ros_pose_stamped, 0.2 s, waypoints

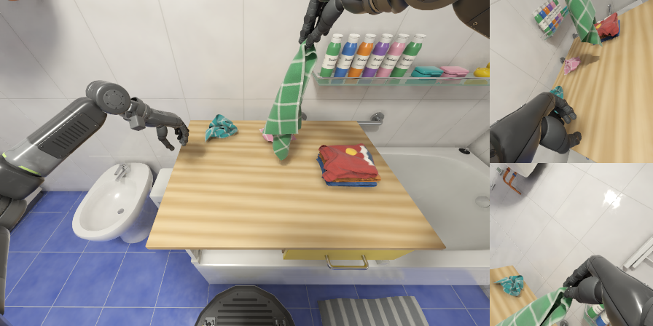R 558 -135 1265, 46 20 -86, 79 35 50, 0, tips 14 40 126, 23 52 126, 4 52 126, -12 47 122, -27 49 110. L 544 225 973, 0 0 -100, -65 76 0, 24, tips 15 -28 125, 21 -66 125, 4 -66 125, -12 -67 121, -28 -69 109. Base. Head 0 45. Camera 97 1 1373, 67 0 -74, 0 -100 0
right_pose: {position: {x: 0.5579, y: -0.1347, z: 1.2651}, orientation: {x: 0.526, y: 0.809, z: 0.216, w: 0.144}}
right_gripper: {position: 0.0000}
right_thumb: {thumb_x: 0.0143, thumb_y: 0.0400, thumb_z: 0.1261}
right_index: {index_x: 0.0230, index_y: 0.0518, index_z: 0.1262}
right_middle: {middle_x: 0.0035, middle_y: 0.0516, middle_z: 0.1265}
right_ring: {ring_x: -0.0123, ring_y: 0.0467, ring_z: 0.1218}
right_little: {little_x: -0.0272, little_y: 0.0488, little_z: 0.1096}
left_pose: {position: {x: 0.5441, y: 0.2253, z: 0.9729}, orientation: {x: -0.347, y: 0.938, z: 0.000, w: 0.000}}
left_gripper: {position: 0.0236}
left_thumb: {thumb_x: 0.0150, thumb_y: -0.0277, thumb_z: 0.1246}
left_index: {index_x: 0.0212, index_y: -0.0661, index_z: 0.1251}
left_middle: {middle_x: 0.0042, middle_y: -0.0665, middle_z: 0.1253}
left_ring: {ring_x: -0.0124, ring_y: -0.0669, ring_z: 0.1213}
left_little: {little_x: -0.0276, little_y: -0.0689, little_z: 0.1092}
base: {forward: 0.0000, left: 0.0000, turn_left: 0.000}
head: {pan: 0.002, tilt: 0.784}

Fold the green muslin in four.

right_pose: {position: {x: 0.5389, y: -0.1107, z: 1.2650}, orientation: {x: 0.499, y: 0.827, z: 0.222, w: 0.131}}
right_thumb: {thumb_x: 0.0164, thumb_y: 0.0585, thumb_z: 0.1201}
right_index: {index_x: 0.0204, index_y: 0.0401, index_z: 0.1221}
right_middle: {middle_x: 0.0042, middle_y: 0.0461, middle_z: 0.1239}
right_ring: {ring_x: -0.0121, ring_y: 0.0472, ring_z: 0.1218}
right_little: {little_x: -0.0271, little_y: 0.0488, little_z: 0.1096}
left_pose: {position: {x: 0.5443, y: 0.2253, z: 0.9728}, orientation: {x: -0.347, y: 0.938, z: -0.001, w: 0.000}}
left_gripper: {position: 0.0237}
left_thumb: {thumb_x: 0.0152, thumb_y: -0.0268, thumb_z: 0.1245}
left_index: {index_x: 0.0212, index_y: -0.0658, index_z: 0.1259}
left_middle: {middle_x: 0.0042, middle_y: -0.0666, middle_z: 0.1253}
left_ring: {ring_x: -0.0124, ring_y: -0.0670, ring_z: 0.1213}
left_little: {little_x: -0.0275, little_y: -0.0690, little_z: 0.1091}
